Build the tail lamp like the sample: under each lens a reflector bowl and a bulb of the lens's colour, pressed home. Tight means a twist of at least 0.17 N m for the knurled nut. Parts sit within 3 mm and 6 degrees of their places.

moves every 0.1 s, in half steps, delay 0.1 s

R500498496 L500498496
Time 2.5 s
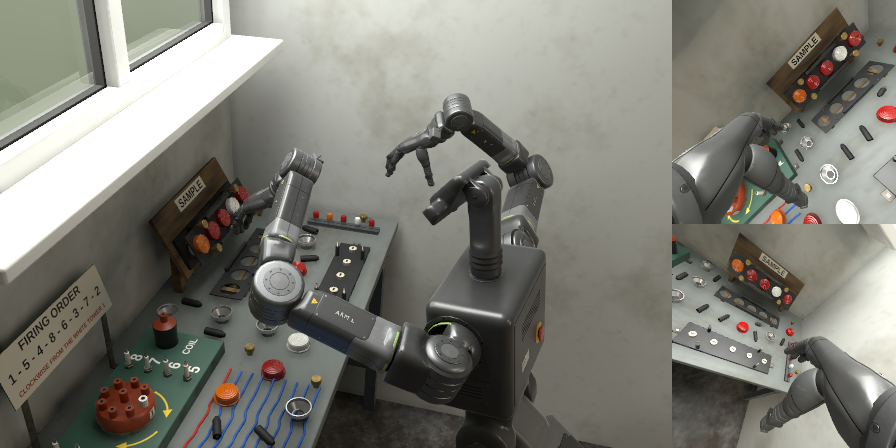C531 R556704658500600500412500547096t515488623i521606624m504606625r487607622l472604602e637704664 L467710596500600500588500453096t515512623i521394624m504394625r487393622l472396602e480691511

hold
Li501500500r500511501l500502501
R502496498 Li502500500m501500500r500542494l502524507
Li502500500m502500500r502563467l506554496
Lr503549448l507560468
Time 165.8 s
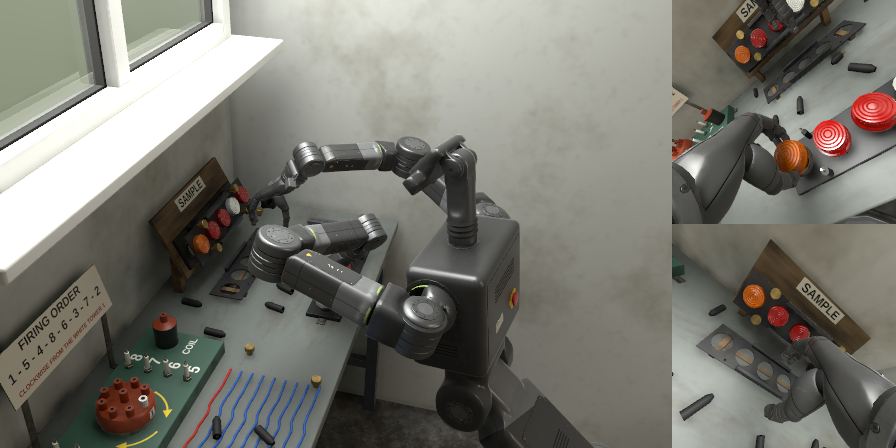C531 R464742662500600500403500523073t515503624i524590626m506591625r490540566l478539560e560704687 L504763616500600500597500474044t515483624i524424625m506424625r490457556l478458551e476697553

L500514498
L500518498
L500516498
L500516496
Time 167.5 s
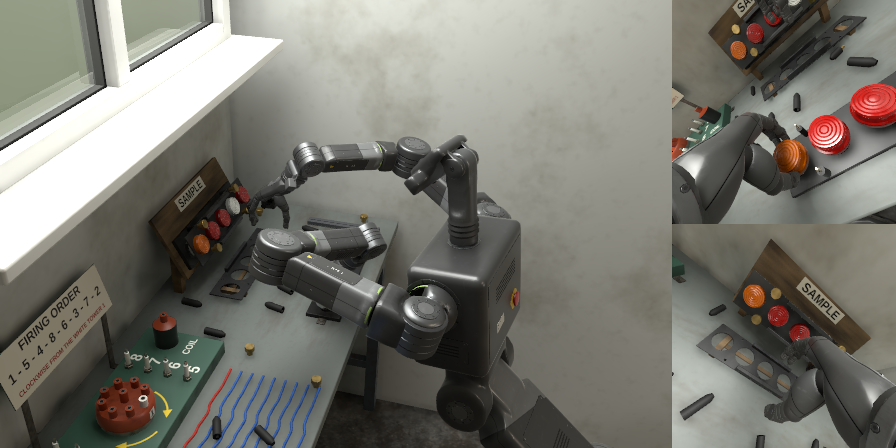C531 R464742662500600500403500523073t515503624i524591625m506591625r490540566l478539560e560704687 L503769616498600501597502474044t515484624i523424625m506425624r490457556l478458551e476700554

Rt500468486i498532484m498527490r495545548l497520540
Rt499473484i498525486m498525489r497576536l492562538
Rm498520488r498574509l488582508
Rt500494493r502546490l494560486
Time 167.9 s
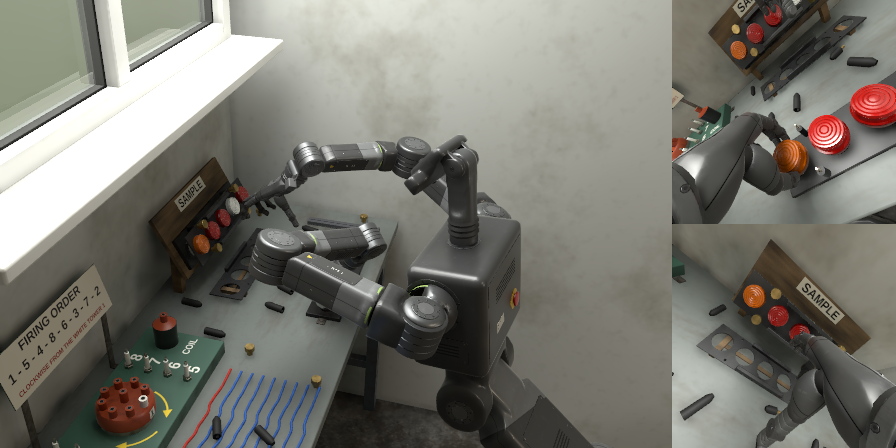C531 R464742661500600500403500523096t515470613i522625610m505618616r485582616l475561602e560704687 L503769616498600501597502474044t515484624i523424625m506425624r490457556l478458551e476700554

Rm500506496r502520490l499527481
Rt501499499
R498502502t500504505i500495505m500495505r500497503l502499501 L502514494t500492499i500503500m500503500
R494512508r500496504 L502508494t500501500i500501500m500501500
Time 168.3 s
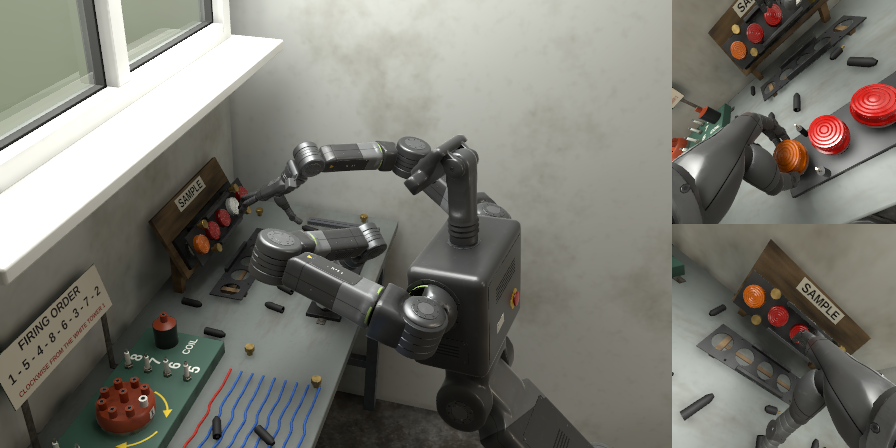C531 R464741661500600500403500523096t515464606i521629607m504630608r488630605l470623586e560704687 L503769616498600501597502474044t515484624i523424625m506425624r490457556l478458551e476700554

R492534512t500504504i500495504m500495504r500496504 L502500494i500499500m500499500
R494562512500502500500t500502500m500499500 L502494494t500501500i500498500m500498501
R498584510t500505503i500496502m500498501 L502486496t500502500i500498500m500497501
R498592504500504500500t500501501i500499500m500500501 L502474496t500503500i500497500m500497500
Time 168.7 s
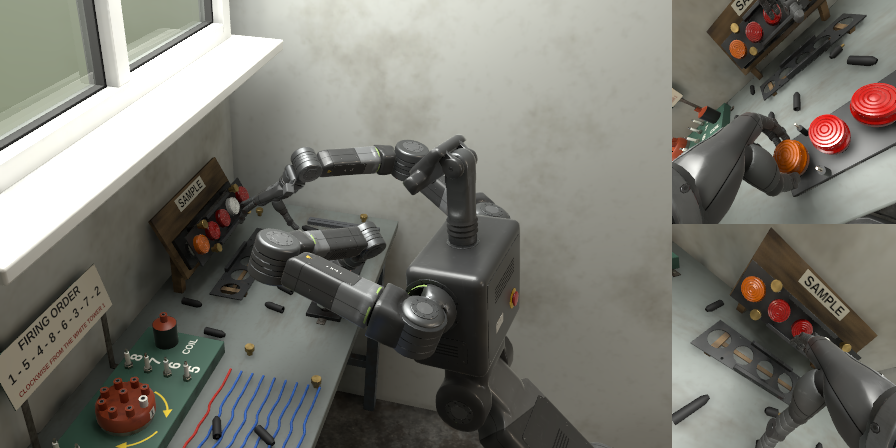C531 R462749664500600500403500524096t515468611i521624612m504625613r488625610l471620589e560707688 L503769616500600500597500474048t515486624i524423625m507424624r490457556l478458551e476700554

R500580500t500501501i500498501m500499501 L500454496500506500500t500507500i500492500m500491500r500502503l501502502
R500556498t500505503i500497502m500497501 L496432496500516500500t500510500i500488500m500488501r500501503l500501503
R500528498t500499500i500502499m500500499 L484414494500526500500r500502506l501502506
R500510498m500501500 L466404485498532498500t500504500m500495501r500500504l500501504e486454422
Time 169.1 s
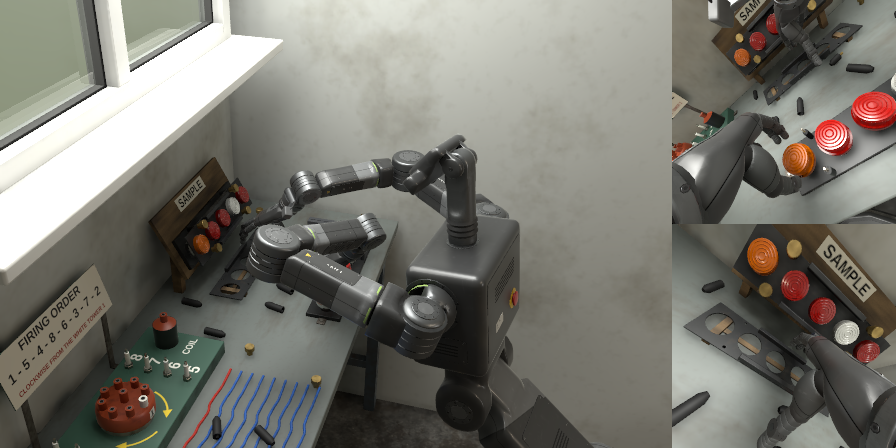C531 R462765665500600500403500525096t515472613i521621614m504623614r488625610l471620589e559715688 L503760616500600500595500469063t515493624i524414625m507415624r490458558l478459553e476695550

Rt500496498 L443412478498536498500r500500502e481468397
L419430470500536500500r500500502l500500502e477492385
L403458465500538500500e476518379
L395476463500538500500r500500502e481528383
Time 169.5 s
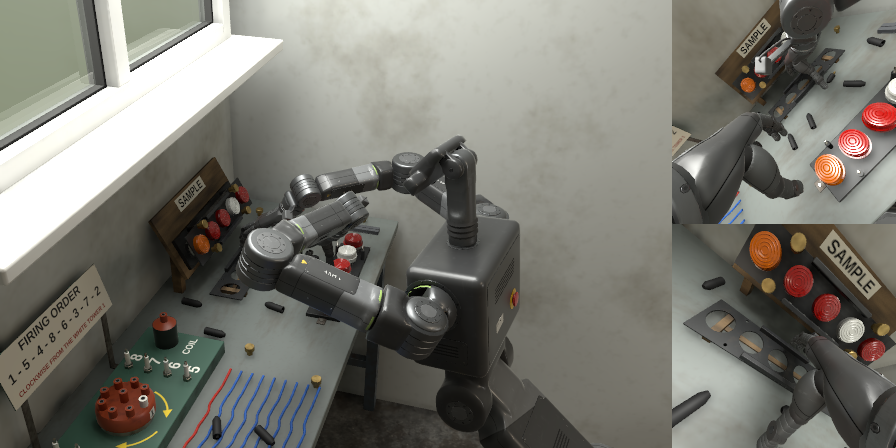C531 R462767665500600500403500525096t515470613i521624612m504624614r488625610l471620589e559716688 L492744612500600499585499448072t515497624i524410625m507410625r490459562l478460557e472689531

L393494461500538500500r500500502l500500501e487542392
L393500461500536500500e495540408
L397498463500534500500r500501501
L407500467498532500500r500501501l501500501
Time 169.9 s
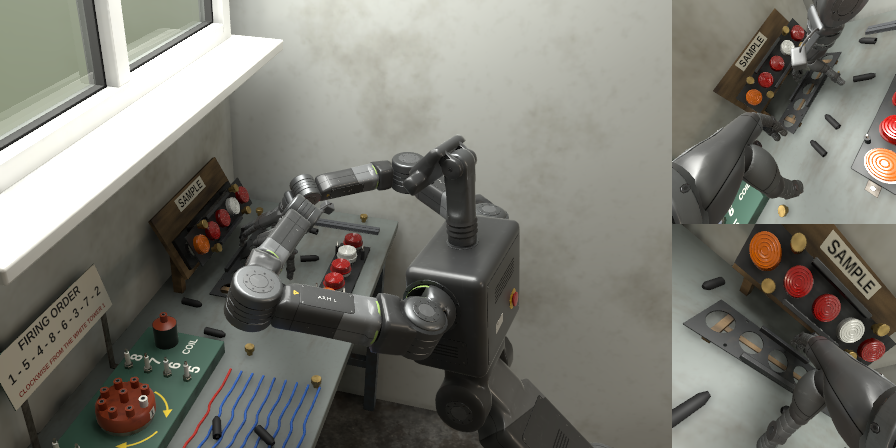C531 R462766665500600500403500525096t515469612i521624612m504624614r488625610l471620589e559715688 L470741604501600499569499427072t515497624i524410625m507410625r490459565l478460559e470695509

L425498474500526502500
L450498483500518502500
L474498489500510500500
hold
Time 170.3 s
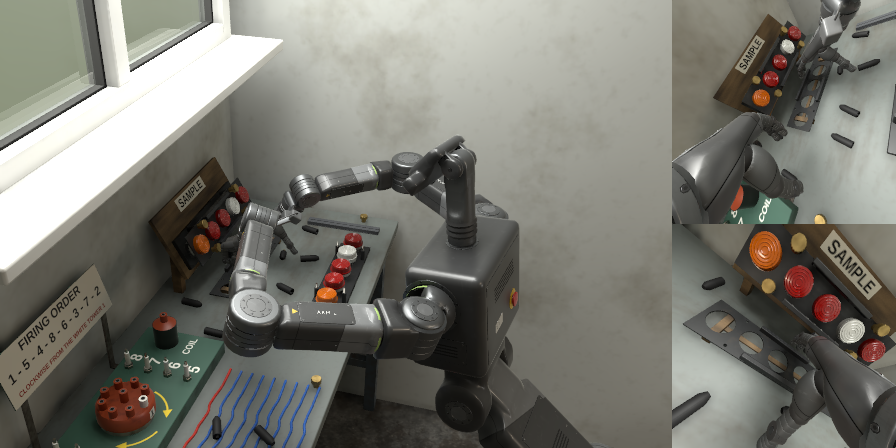C531 R462766665500600500403500525096t515469612i521624612m504624614r488625610l471620589e559715688 L454741599501600498554498416072t515497624i524410625m507410625r490460566l479460560e470701500

hold
L502498500500500502500
hold
hold
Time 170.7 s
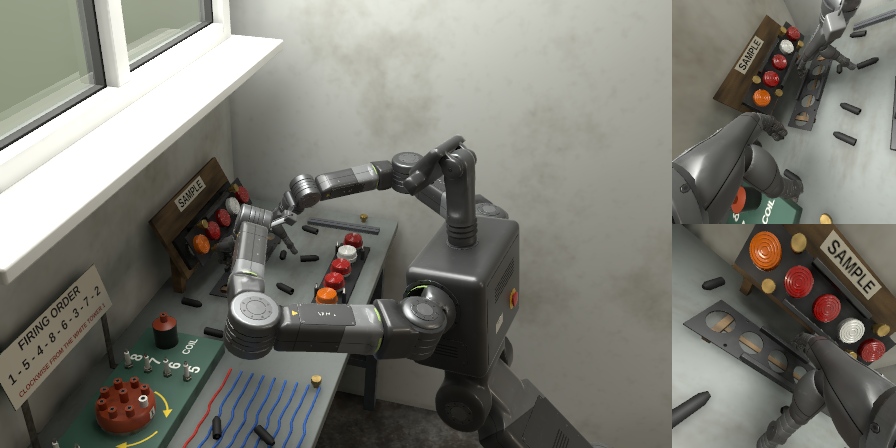C531 R462766665500600500403500525096t515469612i521624612m504624614r488625610l471620589e559715688 L453741598501600498553498415072t515497624i524410625m507410625r490460566l479460560e470701500

hold
hold
L504498500
R502498498 L506498502
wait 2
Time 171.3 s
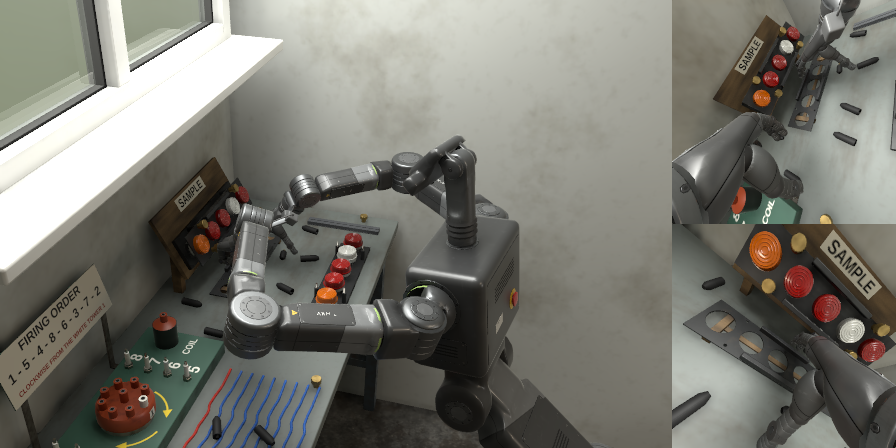C531 R462766665500600500403500525096t515469612i521624612m504624614r488625610l471620589e559715688 L453741599500600498553498415072t515497624i524410625m507410625r490460566l479460560e470701500

hold
R496508500502502500500
R488518502
R478526505500502500500
R472526507
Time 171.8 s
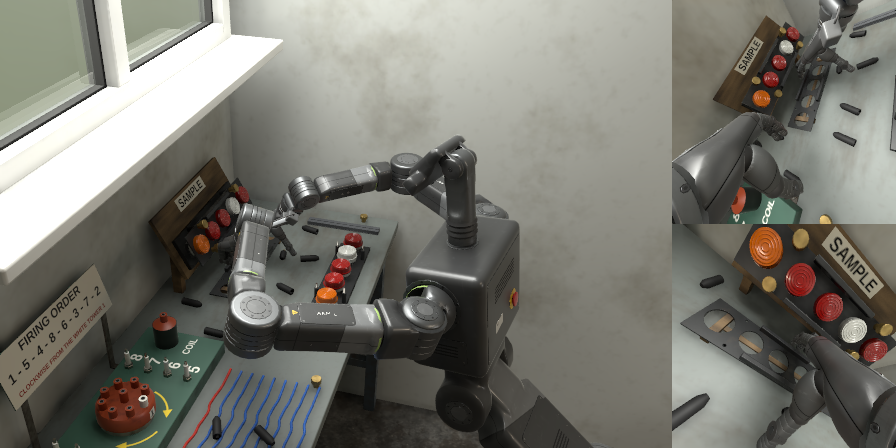C531 R460768665500600501404500526096t515469612i521624612m504624614r488625610l471620589e558716688 L453741599500600498553498415072t515497624i524410625m507410625r490460566l479460560e470701500

R468522509
R466514509
R470510507
R480510503
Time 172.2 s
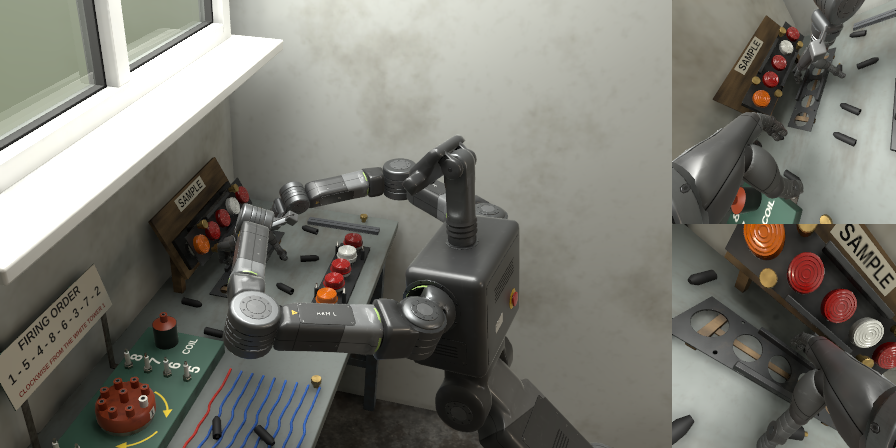C531 R454773667500600500404500527096t515469612i521624612m504624614r488625610l471620589e553719684 L453741599500600498553498415072t515497624i524410625m507410625r490460566l479460560e470701500

R490506502
hold
hold
hold
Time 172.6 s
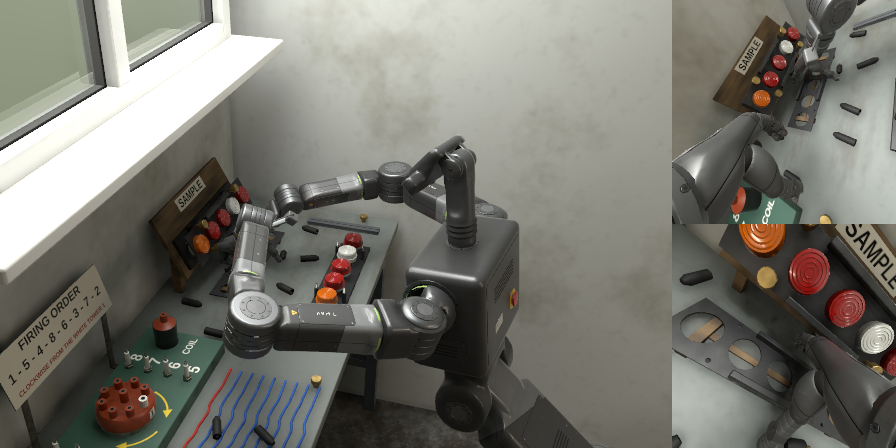C531 R451775667500600500404500527096t515469612i521624612m504624614r488625610l471620589e551720682 L453741599500600498553498415072t515497624i524410625m507410625r490460566l479460560e470701500

R500498502t500505503i500495504m500494504r500495504l501495505
R498498502
R496500502i500495504m500495504r500495504l501495505
Rt500502501i500494504m500495504r500494504l500495504
R498498500i500494504m500495504r500494504l500495504
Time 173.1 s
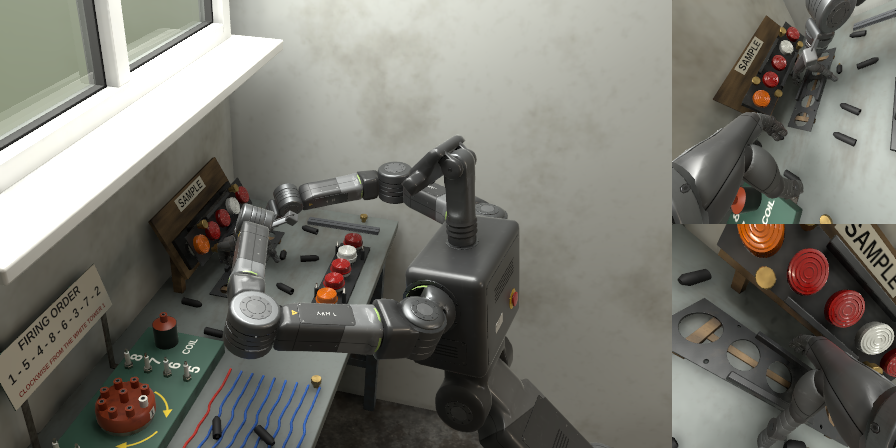C531 R450775668500600500404500527096t515474615i521619616m504619618r488620614l472615594e550720682 L453741599500600498553498415072t515497624i524410625m507410625r490460566l479460560e470701500

R496496500t500502501i500494503m500494503r500494504l500495503
Rt500504502i500494503m500494503r500495503l500495503
R496498502t500504503i500495503m500494503r500494503l500495504
Rt500504503m500495503r500494503l500495504
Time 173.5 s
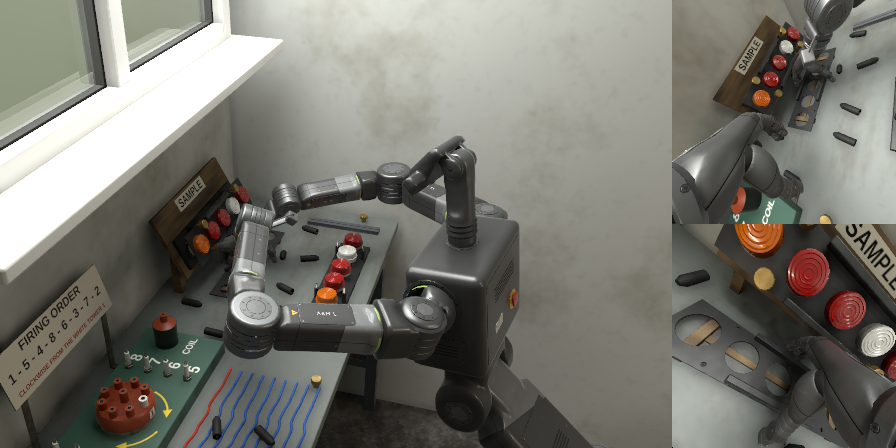C531 R449775668500600500404500527096t515477617i521611621m504612622r488613619l472608599e549720681 L453741599500600498553498415072t515497624i524410625m507410625r490460566l479460560e470701500

R498498502t500504503i500496503m500495502r500495502
Rt500506503i500495502m500495501r500495501l500497502
Rt500507503i500494502m500495500r500495500l500497502
Rt500508503i500495501m500495500r500495500l500497502
